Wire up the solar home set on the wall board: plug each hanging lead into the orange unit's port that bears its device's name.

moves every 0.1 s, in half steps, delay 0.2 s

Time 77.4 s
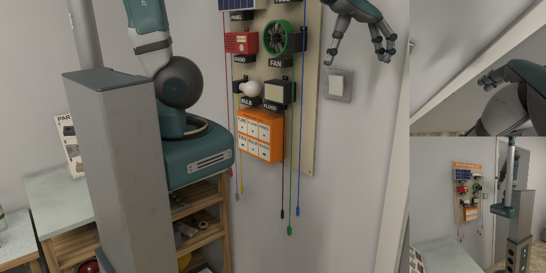C521 R580527423500600499600500502096t515488623i521606624m504606625e466449419

hold
B498500504
B492500513
B483500527
R496498498 B475499540
B468498552
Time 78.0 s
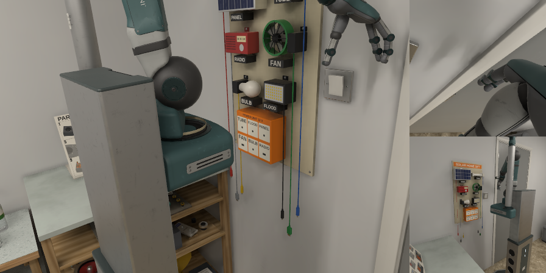C521 R577527425500600499600500505096t515488623i521606624m504606625e464449417

B462498561
R500500500 B457497568
R498500500 B454497575
B451496578
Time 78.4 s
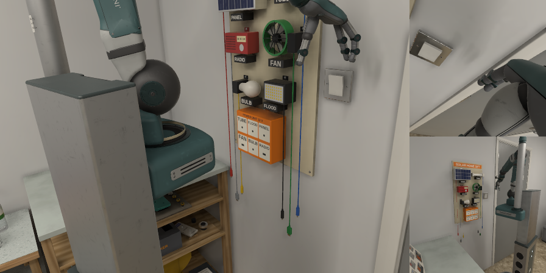C521 R564527432500600499598500520096t515488623i521606624m504606625e455449409

B451496578
B452497576
B455497571
B459497565
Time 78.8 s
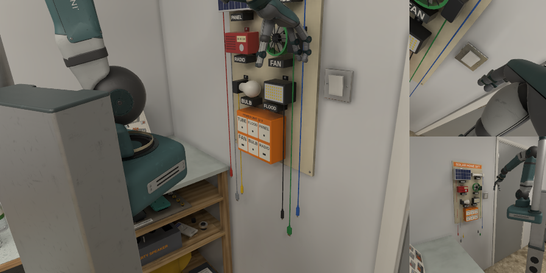C521 R540527439500600499591500542096t515488623i521606624m504606625e440449392

B465498558
R502500502 B471498545
B478499534
B487499521
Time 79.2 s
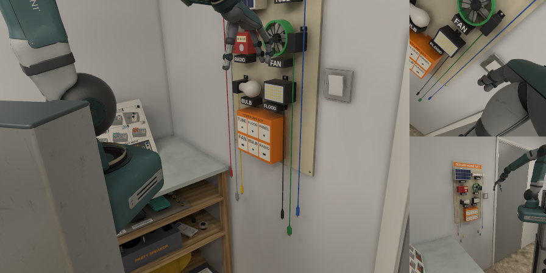C521 R522527440500600499582500558096t515488623i521606624m504606625e431449375

R502500502
R502502502
hold
hold
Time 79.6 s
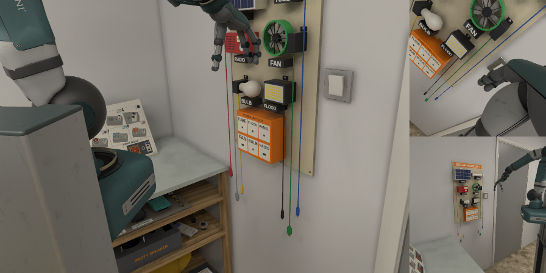C521 R517527440500600499579500562096t515488623i521606624m504606625e429449368

R500498498
hold
hold
hold
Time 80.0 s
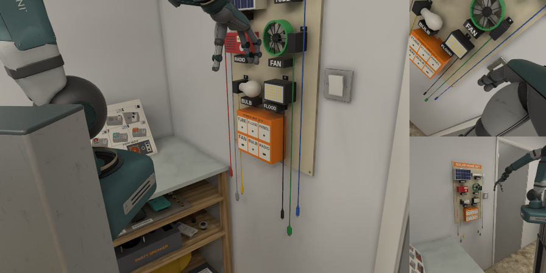C521 R517527440500600499579500562096t515488623i521606624m504606625e429449368

hold
hold
R500506500
R500514500e500514500
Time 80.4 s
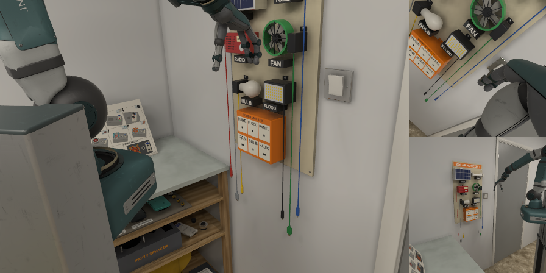C521 R517527440500600499579500562096t515488623i521606624m504606625e429449368

R500524500e500526500
R500532500e500538500
R500538500e500542500
R500548500e500544500
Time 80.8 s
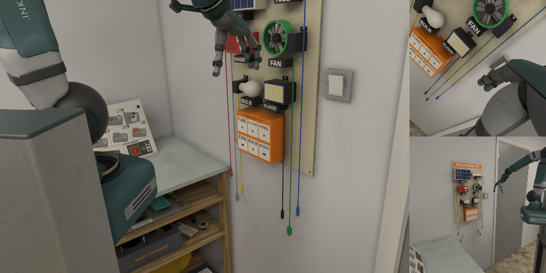C521 R517531440500600499579500562096t515488623i521606624m504606625e429452368

R500554500e504542502
R500550500e502540502
R500544500e502540500
R500542500e500542500
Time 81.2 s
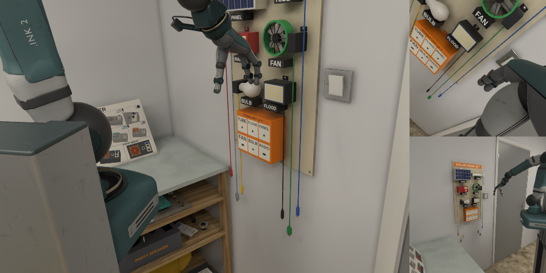C521 R517542440500600499579500562096t515488623i521606624m504606625e429463369

R500542500e500542500
R500540500e500542500
R500538500e500542500
R500542500e500542500
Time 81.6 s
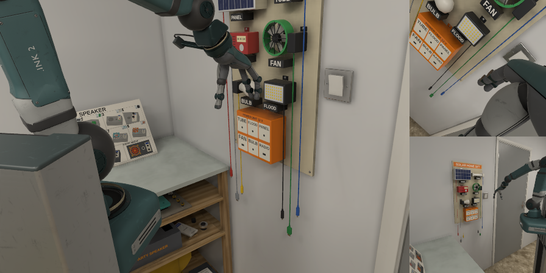C521 R517550440500600499579500562096t515488623i521606624m504606625e429469369

R500542500e500542500
R500540500e500542500
R500542500e500542500
R500542500e500542500
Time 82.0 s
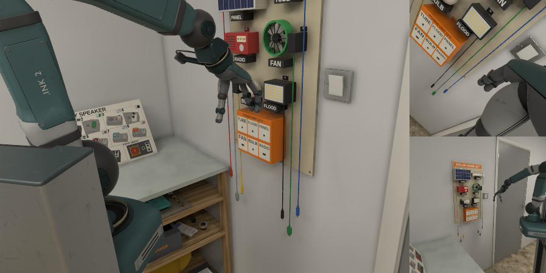C521 R517559440500600499579500562096t515488623i521606624m504606625e429478369

R500542500e500542500
R500540500e500542500
R500542500e500542500
R500544500e500542500
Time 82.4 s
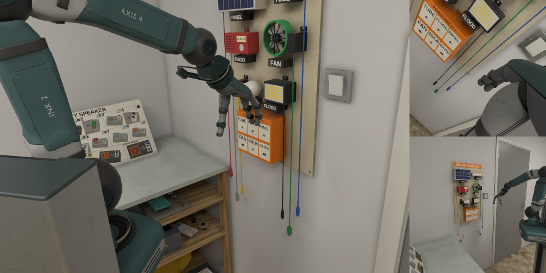C521 R517568440500600499579500562096t515488623i521606624m504606625e429487369

R500540500e500542500
R500538500e500542500
R500540500e500542500
R500542500e500542500
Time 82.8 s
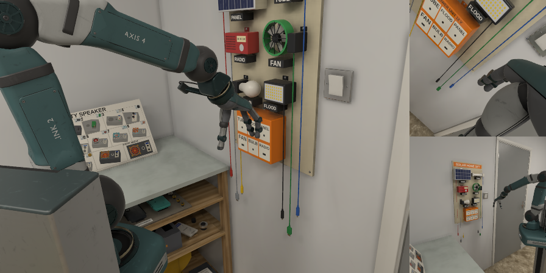C521 R517576440500600499579500562096t515488623i521606624m504606625e429496369

R500544500e500542500
R500542500e500542500
R500540500e500542500
R502536500e498542500
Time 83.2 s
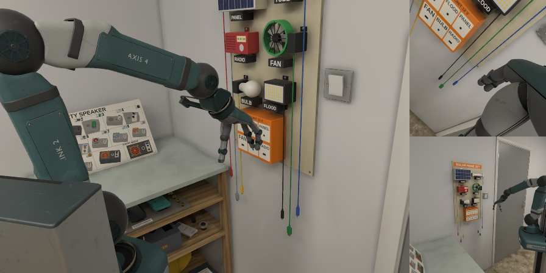C521 R517586440500600499579500562096t515488623i521606624m504606625e429507369

R500530500e496544498
R500520500e496532498
R500510500e498516498
hold
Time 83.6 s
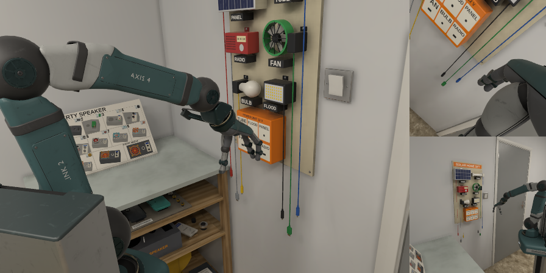C521 R517593440500600499579500562096t515488623i521606624m504606625e429513368

hold
hold
R500504500
R500512500e500510500
R500522500e500522500
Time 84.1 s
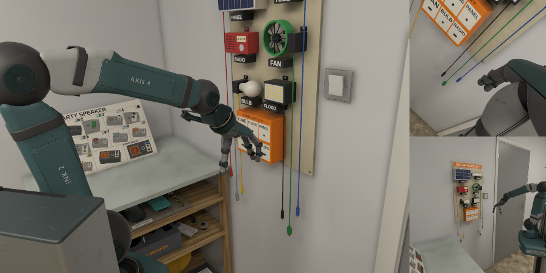C521 R517593440500600499579500562096t515488623i521606624m504606625e429515368

R500534500e500536500
R500542500e500542500
R500552500e502544502
R500554500e502542502
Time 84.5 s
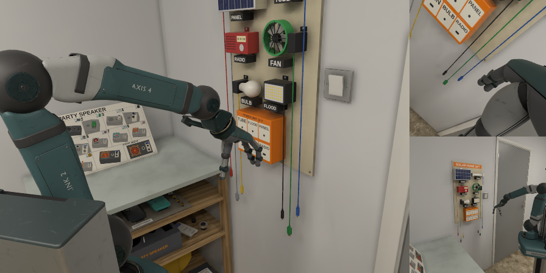C521 R517598440500600499579500562096t515488623i521606624m504606625e429519368

R500548500e502542502
R500544500e500542500
R500542500e500542500
R500542500e500542500
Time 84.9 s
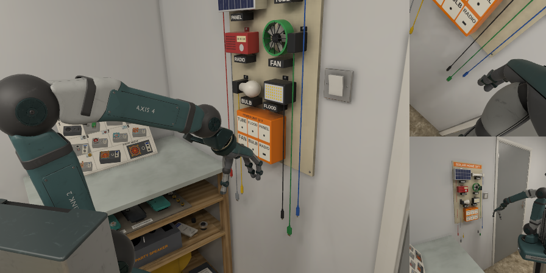C521 R517609440500600499579500562096t515488623i521606624m504606625e429531369

R500542500e500542500
R500540500e500542500
R500542500e500542500
R500544500e500542500
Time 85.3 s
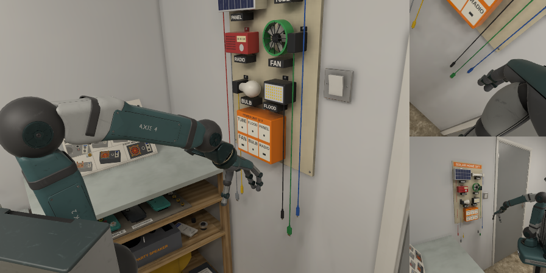C521 R517618440500600499579500562096t515488623i521606624m504606625e429540369

R500542500e500542500
R500540500e500542500
R500540500e500542500
R500542500e500542500
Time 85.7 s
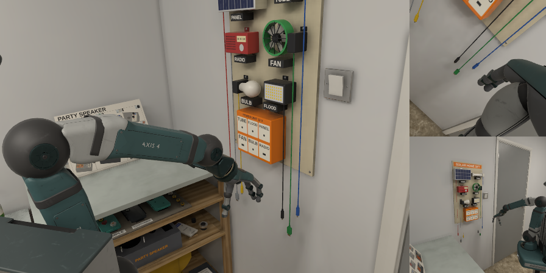C521 R517627440500600499579500562096t515488623i521606624m504606625e429548369

R500542500e500542500
R500542500e500542500
R500542500e500542500
R500538500e500542500
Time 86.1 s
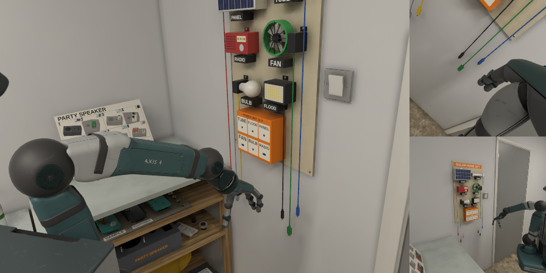C521 R517636440500600499579500562096t515488623i521606624m504606625e429557369

R500532500e498542498
R500520500e496534498
R502510500
hold
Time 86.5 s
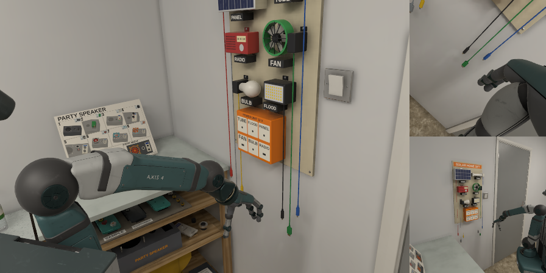C521 R517643440500600499579500562096t515488623i521606624m504606625e429564369

hold
hold
hold
R500500500m500499500
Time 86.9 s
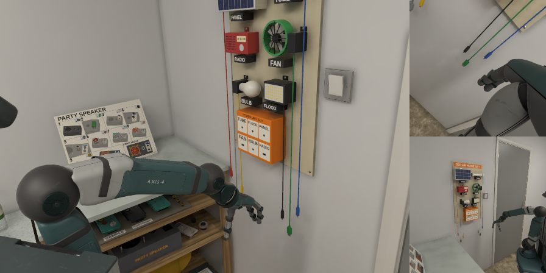C521 R517644440500600499579500562096t515488623i521606624m504606625e429566369

Ri498500500m500488501
Ri496500500m500457488
Ri495500500m501442464
Rm502457455
Ri498500500m502480465
Rm501495485
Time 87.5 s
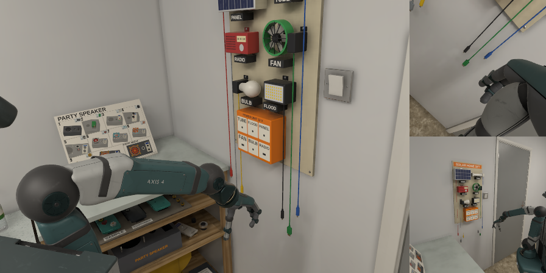C521 R517644440500600499579500562077t515488623i517605624m505553602e429566368

Rm500498493
Rm500500495
R504494504t500510501i500490501
R512478516t500512501i500489501
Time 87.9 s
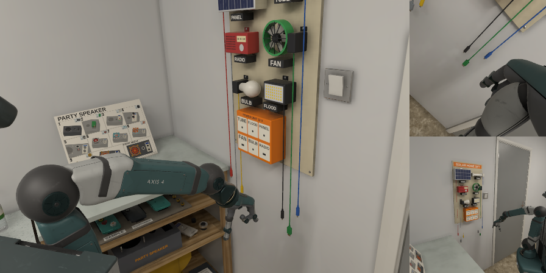C521 R517644440500600499579500562072t515488623i516605624m506544578e429566368

R521462528t500514501i500486501
R529448537500498502500t500512500i500487500
R531436543502498500500t500513500i500487500
R531424549504498500500t500513500i500488500
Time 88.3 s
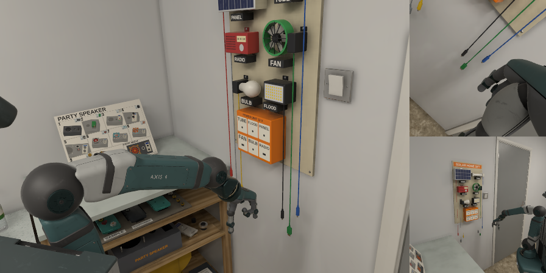C521 R520638444500600500578500562052t515501624i516591625m506544574e433565371

R527414547504500498500t500512500i500488500
R523410544506500498500t500510500i500494500
R517406540508498496500t500508500i500495500
R511402536508498494500t500502500i500497500
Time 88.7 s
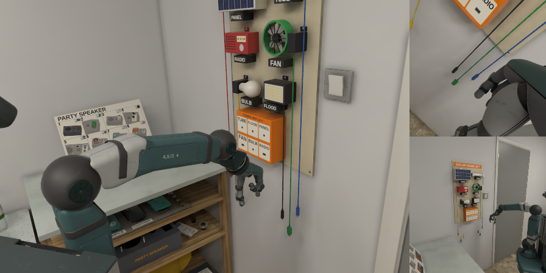C521 R526622454500600502578499563029t515516624i516575625m506544574e439564376

R505400532510498492500t500502500i499497500
R501400528512500492500t500506499i500493499m500500499
R499400526512500492500t500501500i500499500m500500501
R496398522512498492500m500500501
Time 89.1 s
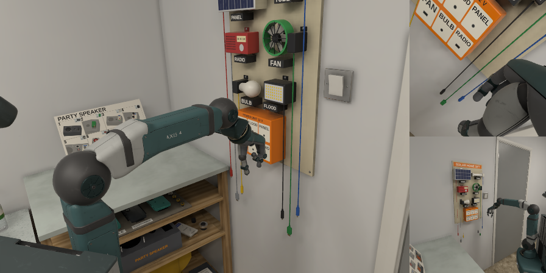C521 R529601461505600508577491563022t515521624i515572625m506544574e441564378

R494398520512498490500
R492398520514498490500t500499500
R492404518512498492500
R492416516512498494500
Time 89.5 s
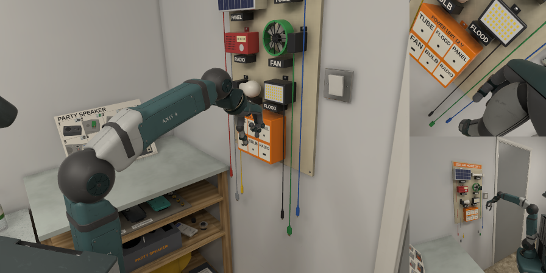C521 R528582465510598515576483563020t515523624i516571625m506544574e442564379

R494432512510500494500
R496450508508500496500
R498468506504500496500
R498486504
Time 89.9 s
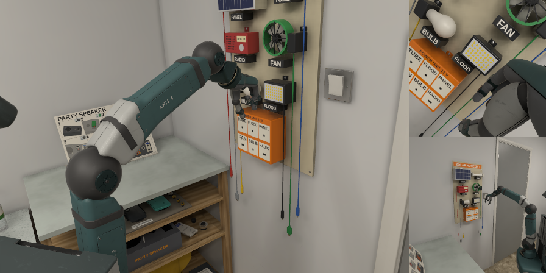C521 R527563469515596524574473562020t515522624i516571625m506544575e446564382

hold
R500500500500500500500
hold
R500504500
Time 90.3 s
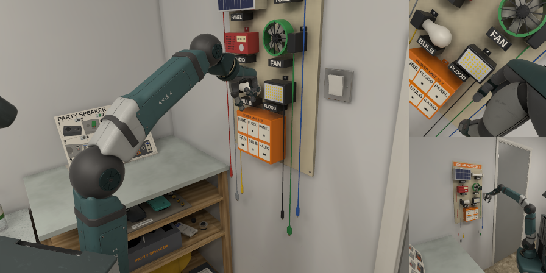C521 R527560470516595525573471562020t515522624i516571625m506544575e446564382

R500516500e500516500
R500532500e500534500
R500548500e498544498
R500552500e496544496
R500548500e498544496
